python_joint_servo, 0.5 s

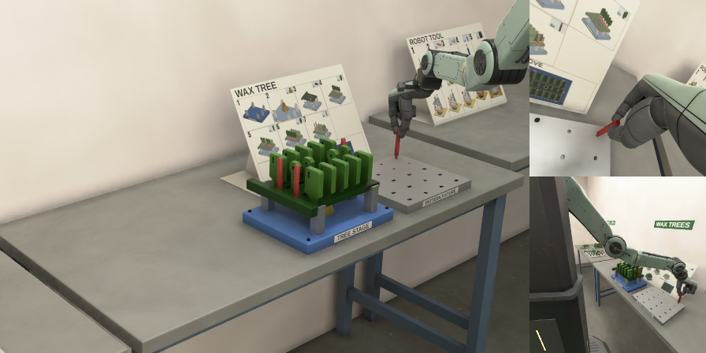R joints 94 35 46 9 -42 -13, 67 -725 88, 0 -5 -100, 8 -100 5, 0, tips 20 41 148, 22 68 150, 8 53 86, -13 49 76. Torso joints 824. Base. Camera 1071 1332 863, -26 -89 -38, -96 28 2
arm.servo_j([1.644, 0.604, 0.809, 0.149, -0.726, -0.230])
arm.gripper.move(0.000)
arm.move_thumb(0.020, 0.041, 0.148)
arm.move_index(0.022, 0.068, 0.150)
arm.move_middle(0.008, 0.053, 0.086)
arm.move_ring(-0.013, 0.049, 0.076)
torso.move(0.824)
base.move(0.000, 0.000, 0.000)

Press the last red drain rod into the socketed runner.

arm.servo_j([1.598, 0.411, 1.269, 0.214, -1.011, -0.327])
arm.move_thumb(0.020, 0.050, 0.146)
arm.move_index(0.023, 0.059, 0.147)
arm.move_middle(0.008, 0.053, 0.078)
arm.move_ring(-0.013, 0.050, 0.071)
